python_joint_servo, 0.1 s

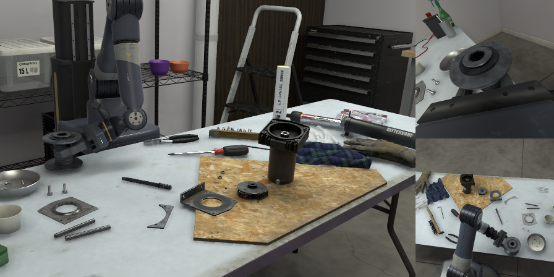R joints 17 45 114 -79 72 -21, 300 -289 793, -33 -88 -35, -94 35 0, 49. Torso joints 364. Camera 1505 -863 1266, -69 65 -31, 68 73 4
arm.servo_j([0.291, 0.791, 1.998, -1.384, 1.260, -0.372])
arm.gripper.move(0.049)
torso.move(0.364)

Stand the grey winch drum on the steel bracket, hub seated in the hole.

arm.servo_j([0.287, 0.726, 2.005, -1.371, 1.270, -0.433])
arm.gripper.move(0.039)
